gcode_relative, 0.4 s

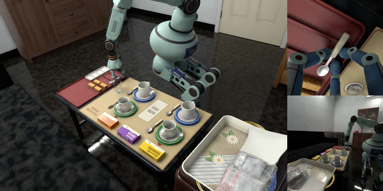R -257 -443 455, 0 -1 -100, 100 -6 0, 19, tips 0 -18 146, 15 9 146, -15 9 147. Base. Camera 741 -1175 1240, -57 55 -62, 74 67 -8

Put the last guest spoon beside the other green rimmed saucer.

G91 G1 X0.6 Y0.0 Z-1.9
